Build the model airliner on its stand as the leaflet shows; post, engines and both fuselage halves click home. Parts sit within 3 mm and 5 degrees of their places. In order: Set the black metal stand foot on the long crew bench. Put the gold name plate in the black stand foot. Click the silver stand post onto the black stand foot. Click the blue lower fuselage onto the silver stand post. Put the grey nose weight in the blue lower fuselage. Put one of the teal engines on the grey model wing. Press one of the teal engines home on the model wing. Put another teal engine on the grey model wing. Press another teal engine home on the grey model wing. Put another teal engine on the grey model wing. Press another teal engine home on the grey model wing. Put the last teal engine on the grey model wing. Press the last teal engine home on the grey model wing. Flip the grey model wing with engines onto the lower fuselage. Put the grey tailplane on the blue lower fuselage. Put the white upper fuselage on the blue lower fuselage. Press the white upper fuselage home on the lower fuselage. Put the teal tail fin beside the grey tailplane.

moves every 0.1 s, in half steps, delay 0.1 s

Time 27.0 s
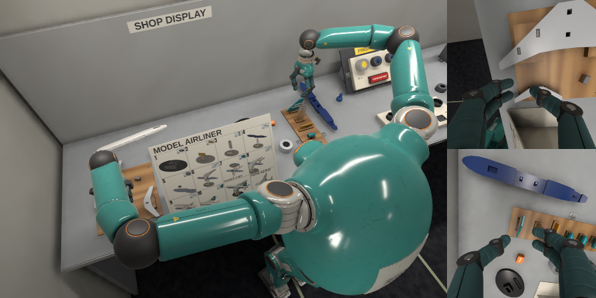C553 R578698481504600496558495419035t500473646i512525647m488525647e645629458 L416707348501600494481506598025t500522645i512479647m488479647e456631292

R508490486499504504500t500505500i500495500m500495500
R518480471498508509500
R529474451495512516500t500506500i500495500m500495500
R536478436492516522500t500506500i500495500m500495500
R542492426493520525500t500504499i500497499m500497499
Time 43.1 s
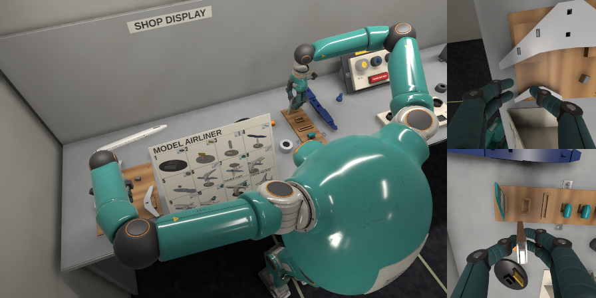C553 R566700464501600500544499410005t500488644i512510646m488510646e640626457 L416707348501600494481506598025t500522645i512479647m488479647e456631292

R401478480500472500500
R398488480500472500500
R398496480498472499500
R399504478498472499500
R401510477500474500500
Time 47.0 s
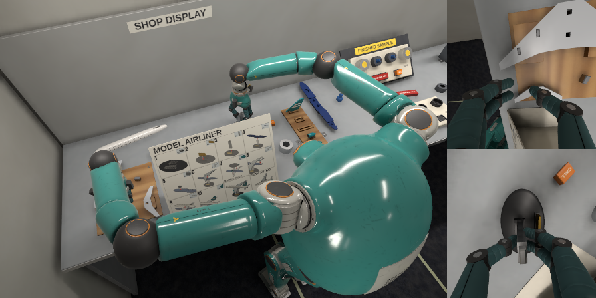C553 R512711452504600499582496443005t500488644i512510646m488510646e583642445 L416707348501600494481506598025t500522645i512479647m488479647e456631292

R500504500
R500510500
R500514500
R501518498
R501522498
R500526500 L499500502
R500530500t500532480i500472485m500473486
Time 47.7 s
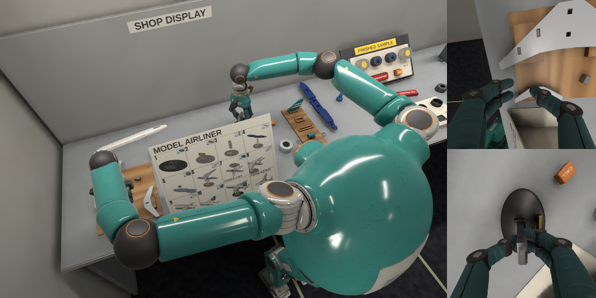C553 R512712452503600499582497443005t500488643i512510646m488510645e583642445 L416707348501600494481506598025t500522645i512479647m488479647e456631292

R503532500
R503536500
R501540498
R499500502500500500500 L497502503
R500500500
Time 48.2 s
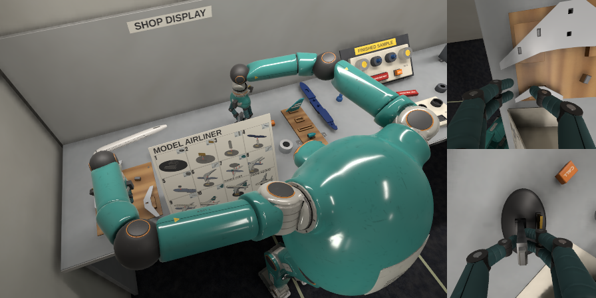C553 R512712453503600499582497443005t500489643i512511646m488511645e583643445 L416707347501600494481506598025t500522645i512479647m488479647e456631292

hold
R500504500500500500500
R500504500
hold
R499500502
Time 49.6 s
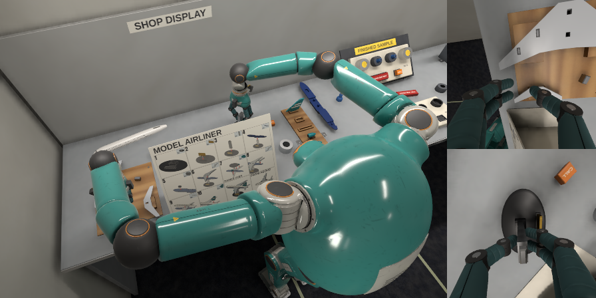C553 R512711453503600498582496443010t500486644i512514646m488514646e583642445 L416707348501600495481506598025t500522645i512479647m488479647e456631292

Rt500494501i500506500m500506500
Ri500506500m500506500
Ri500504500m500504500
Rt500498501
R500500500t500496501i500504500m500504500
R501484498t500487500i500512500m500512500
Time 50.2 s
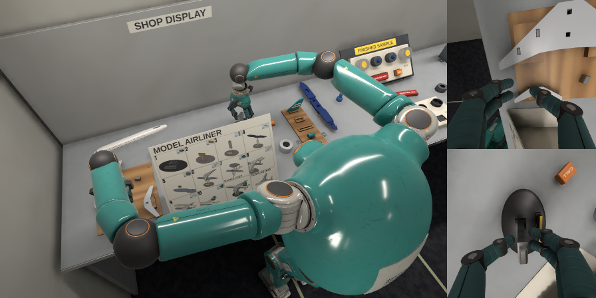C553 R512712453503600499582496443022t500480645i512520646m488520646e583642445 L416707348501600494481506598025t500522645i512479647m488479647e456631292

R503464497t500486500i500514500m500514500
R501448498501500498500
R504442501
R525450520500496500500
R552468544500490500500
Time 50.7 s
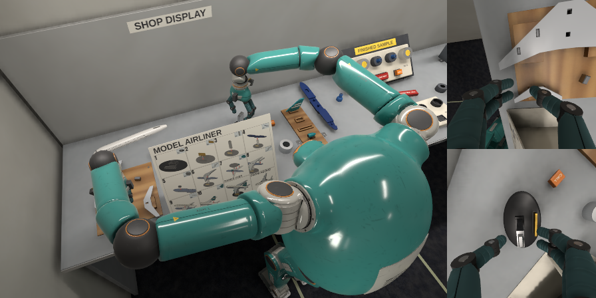C553 R512701452504600499582496443050t500466645i512533647m488533647e584637445 L416707348501600494481506598025t500522645i512479647m488479647e456631292

R572484560500486500500
R583492566497482500500
R587498564497478500500
R589502561500476500500
R593504557500474500500
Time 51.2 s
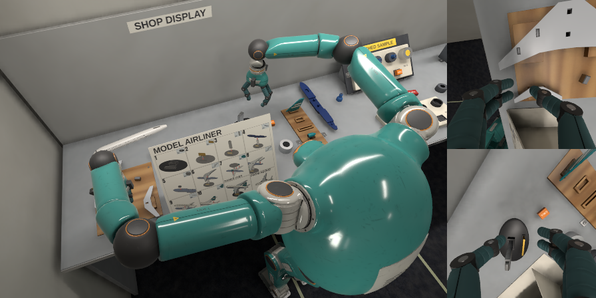C553 R531697467503600499589496455051t500465645i512534647m488534647e602633454 L416707348501600494481506598025t500522645i512479647m488479647e456631292

R597506552500474500500
R597510545500472500500
R600512542498470499500
R600514539498468499500
R598518538500468500500e585500499
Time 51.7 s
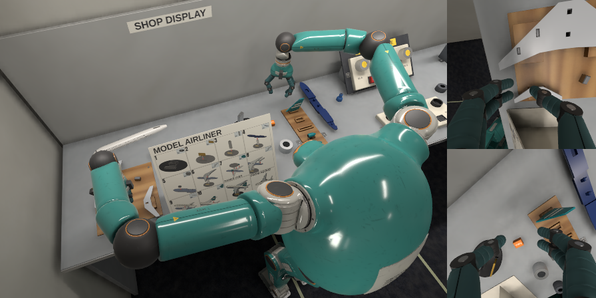C553 R558698481503600500598497480051t500465645i512534647m488534647e627634460 L416707348501600495481506598025t500522645i512479647m488479647e456631292

R601524537500468500500
R601528534500468500500
R596532531500470500500
R594538527500472500500
R584540514500474500500
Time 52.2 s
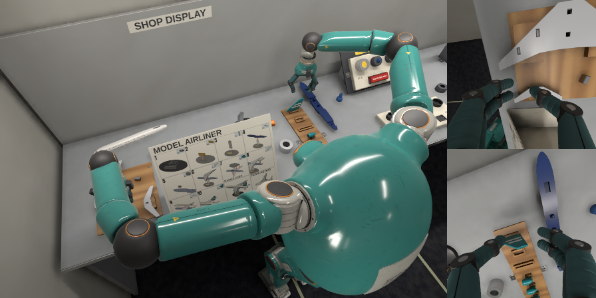C553 R584705490503600501600497509051t500465645i512534647m488534647e649636458 L416707348501600495481506598025t500522645i512479647m488479647e456631292

R576538502500476500500
R559532491498482499500
R542526485498486499500
R528516487500490500500
R517510488
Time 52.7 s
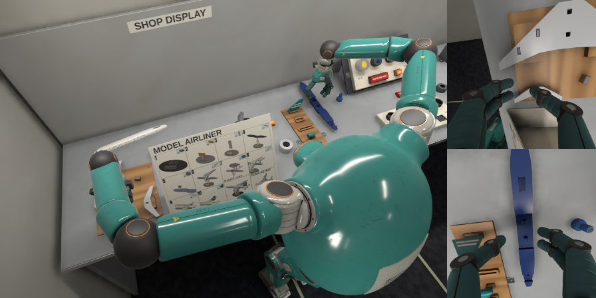C553 R603714490503600501596497528051t500465645i512534647m488534647e664638454 L416707348501600495481506598025t500522645i512479647m488479647e456631292

R508506493500498500500
R503504497
hold
hold
hold
R500518500
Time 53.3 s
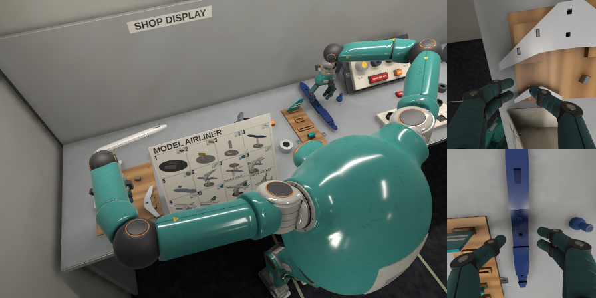C553 R605716489503600501595497531051t500465645i512534647m488534647e666639453 L416707348501600494481506598025t500522645i512479647m488479647e456631292

R498536499500502500500
R498544499e493512505
R500538500e491506505
R500528500e495508503
R500518500
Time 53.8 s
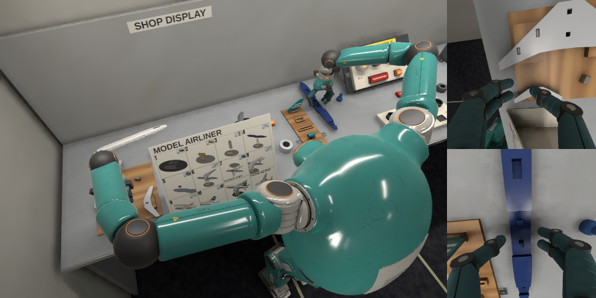C553 R605724489503600501595497530051t500465645i512534647m488534647e665641454 L416707348501600494481506598025t500522645i512479647m488479647e456631292

R500510500
hold
hold
Rt500504500i500496500m500496500
R500500500t500505500i500495500m500495500
Ri500495500m500495500
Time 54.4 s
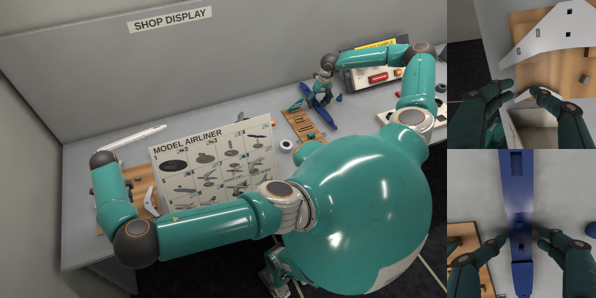C553 R605727489503600501595497530051t500466645i512534647m488534647e664642454 L416707348501600494481506598025t500522645i512479647m488479647e456631292

Rt500505500i500495500m500495500
Rt500505500i500495500m500495500
Rt500505500i500495500m500495500
Rt500505500i500495500m500495500
Rt500505500i500495500m500495500
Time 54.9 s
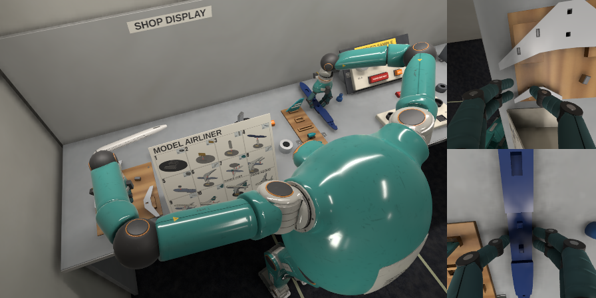C553 R605727489503600501595497530035t500473645i512526647m488526647e664642454 L416707348501600494481506598025t500522645i512479647m488479647e456631292

Rt500499500i500495500m500495500
Rt500507498i500495499m500495499
Rt500522491i500484494m500484494
Rt500536482i500475489m500475489
R500498500t500537480i500472488m500472488
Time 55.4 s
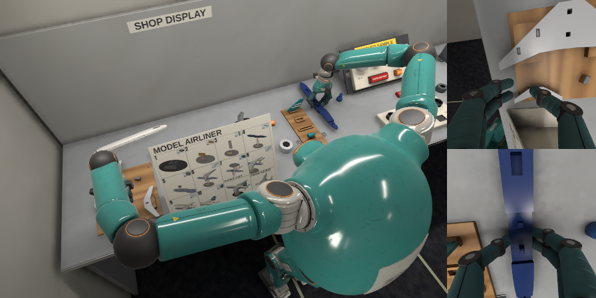C553 R605727489503600501595497530027t500477645i512522646m488522646e664642454 L416707348501600494481506598025t500522645i512479647m488479647e456631292

R500486500t500533482i500472488m500473488
R500474500t500530484i500472488m500472488
R500470500
R500472500
R500478500
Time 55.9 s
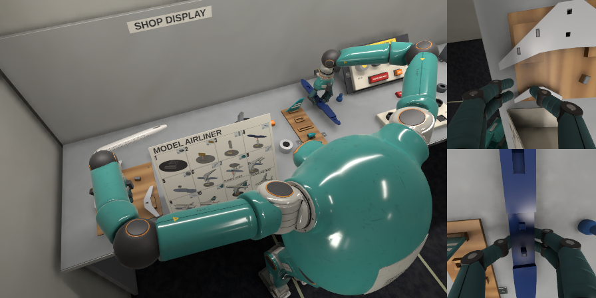C553 R605722489503600501595497530020t500483643i512520645m488519645e665641454 L416707348501600494481506598025t500522645i512479647m488479647e456631292

R500486500
R500494500
hold
hold
R492486494500492500500
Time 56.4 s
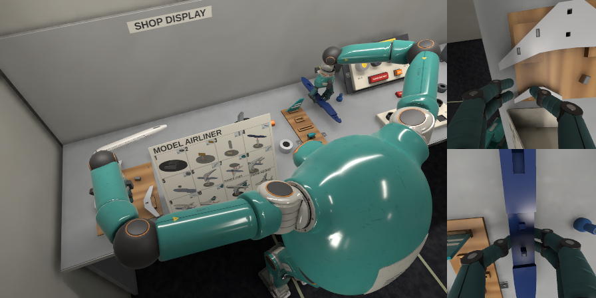C553 R605719489503600501595497530020t500483643i512520645m488519645e666639453 L416707348501600494481506598025t500522645i512479647m488479647e456631292

R484472487499484502500
R477458481499476502500
R473452476499470502500
R470450473499466502500
R467454474499464502500
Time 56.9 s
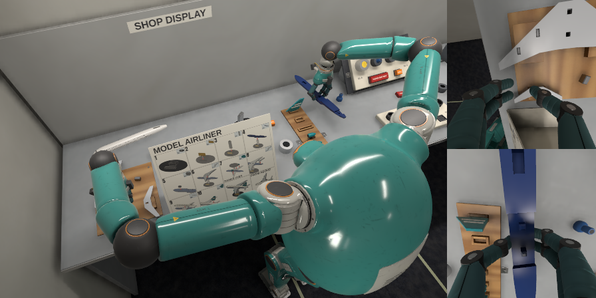C553 R600710484501600501588498548020t500483643i512520645m488519645e665637453 L416707348501600494481506598025t500522645i512479647m488479647e456631292

R466460472500462500500
R464464474502462501500
R465470477500462503500
R465476480499462502500e481486505
R463482483499464502500
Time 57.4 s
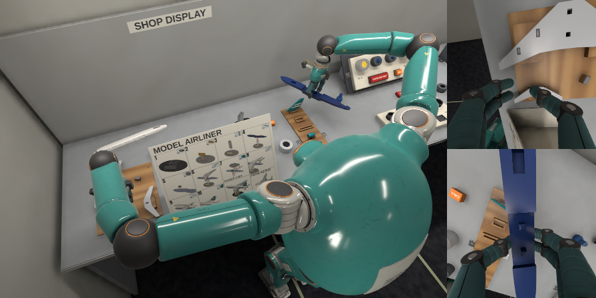C553 R590700477500600501565499576020t500483643i512520645m488519645e662634454 L416707348501600494481506598025t500522645i512479647m488479647e456631292

R460484483500464503500
R458490485500462503500
R457492486500462503500
R456494488502462501500
R457496486502462501500
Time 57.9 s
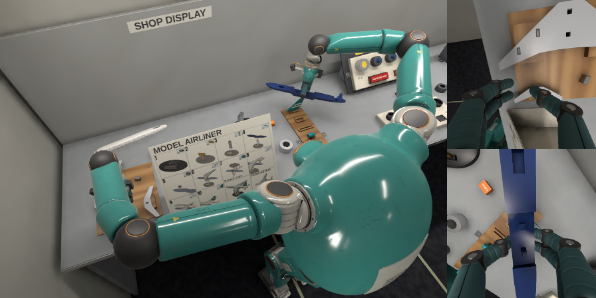C553 R579697473498600501535500594020t500483643i512520645m488519645e654633456 L416707348501600494481506598025t500522645i512479647m488479647e456631292

R458498485500464503500
R458498482500464503500
R458500479502462501500
R458500479503462503500
R458500476503464503500
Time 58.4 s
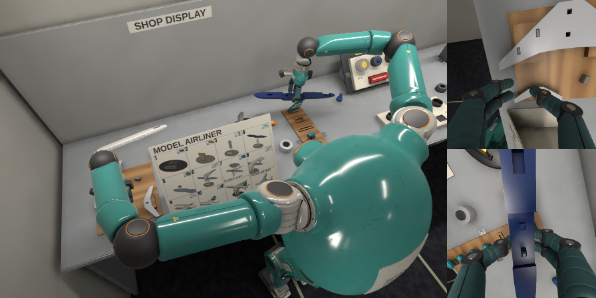C553 R568697469496600501500499600020t500483643i512519645m488519645e645634459 L416707348501600494481506598025t500522645i512479647m488479647e456631292

R458498476502464501500e463498504
R456500475502462501500e461498504
R455500477500462503500e459502503
R451500478502462501500
R448498482503462503500t500529485i500472487
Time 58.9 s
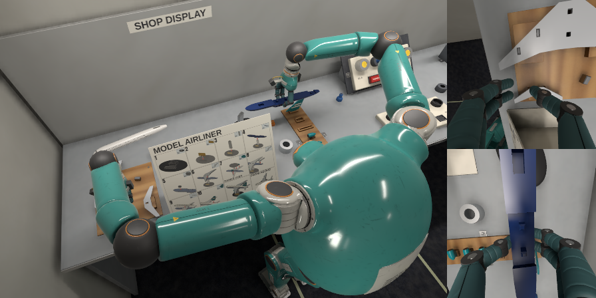C553 R556697462494600501466497594020t500483643i512519645m488519645e635635460 L416707348501600494481506598025t500522645i512479647m488479647e456631292

R445504482503464503500
R443502485503464503500
R440500485503464503500
R440500485503464503500
R442502486503468503500
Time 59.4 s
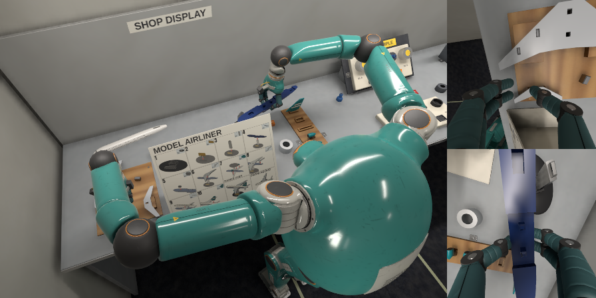C553 R540697458492600502436494576020t500482643i512519645m488519645e621637460 L416707348501600494481506598025t500522645i512479647m488479647e456631292

R448502489503472503500
R458500489502476501500
R466500491502482501500
R477500494502488501500
R485500496502494501500
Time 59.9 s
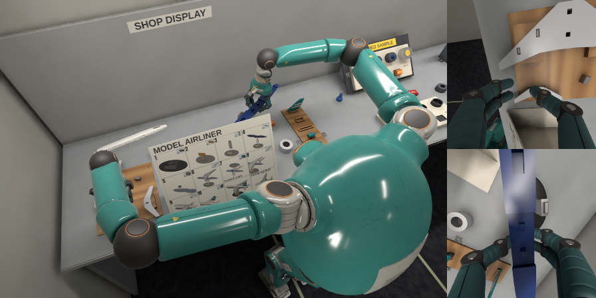C553 R528698455491600501420492560020t500482643i512519645m488519645e608638458 L416707348501600494481506598025t500522645i512479647m488479647e456631292

hold
R498500499500498500500
R500500500
hold
hold
R480498497
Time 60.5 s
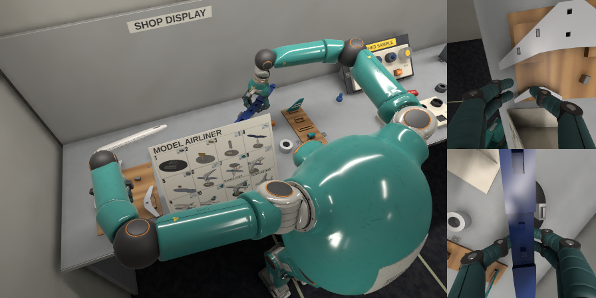C553 R527698455491600502419492558020t500482643i512519645m488519645e607639457 L416707348501600494481506598025t500522645i512479647m488479647e456631292

R457496493
R442496492501500498500
R442498492
R457504493
R475508496
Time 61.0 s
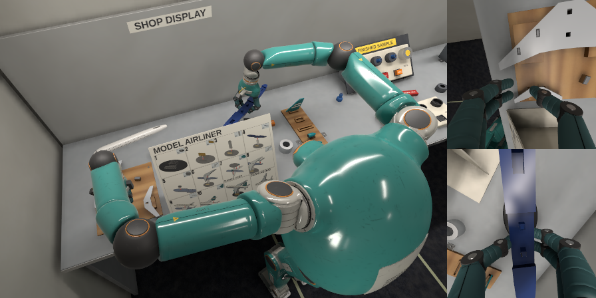C553 R516697453492600502419492558020t500482643i512519645m488519645e595639453 L416707348501600494481506598025t500522645i512479647m488479647e456631292

R490508497
R496504499
hold
hold
hold
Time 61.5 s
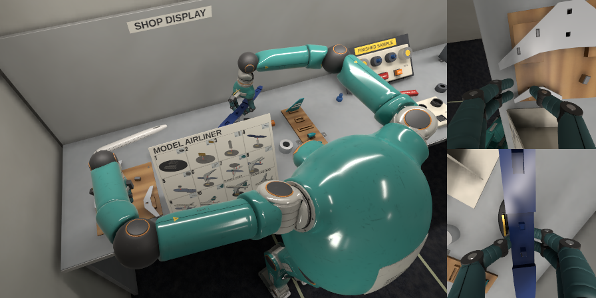C553 R512699452492600502419492558020t500482643i512519645m488519645e592640451 L416707348501600494481506598025t500522645i512479647m488479647e456631292

R502500501502498501500
R500504503
R499508502
R500510500
R500510500
R500512500
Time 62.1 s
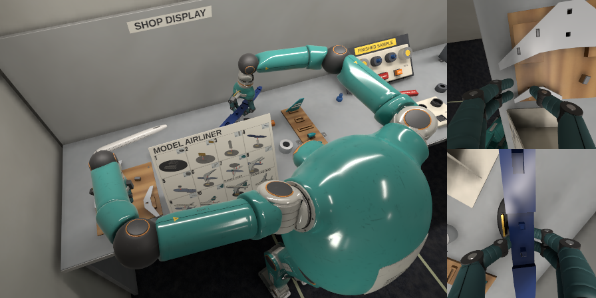C553 R512700453491600503418491557020t500482643i512519645m488519645e592641451 L416707348501600494481506598025t500522645i512479647m488479647e456631292

R500510500 L500500500
R500508500
R500500500
hold
hold
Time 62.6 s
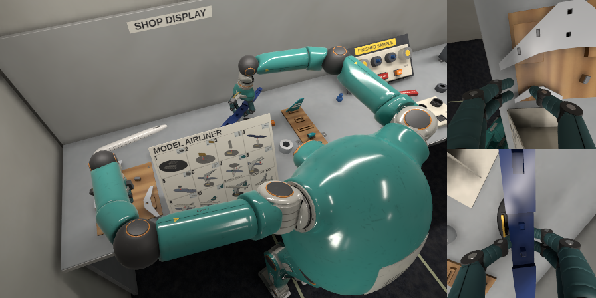C553 R512702453491600503418491557020t500482643i512519645m488519645e592642451 L416707348501600494481506598025t500522645i512479647m488479647e456631292

hold
L500500500
hold
R500502500
R500506500
R500510500
R499514502
R499518502
R500522500
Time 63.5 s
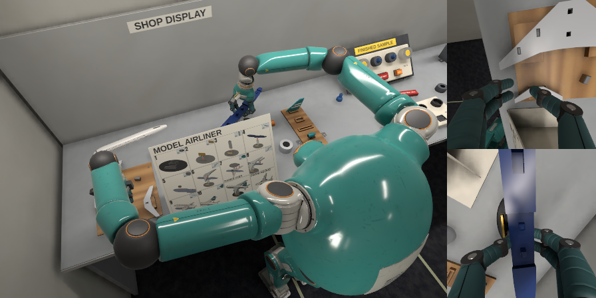C553 R512702453491600503418491557019t500482643i512519645m488519645e592642451 L416707348501600494481506598025t500522645i512479647m488479647e456631292

R502526501
R499528502t500531482i500474489m500474489
R499532502
R499536502
R499540502
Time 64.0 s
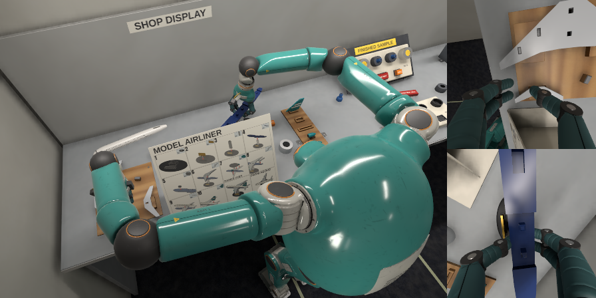C553 R512702453490599503418490557019t500483642i512519645m488519645e592642451 L416707348501600494481506598025t500522645i512479647m488479647e456631292

R497502503500500500500 L497502503
R499500502500500497500
hold
R499504502
hold
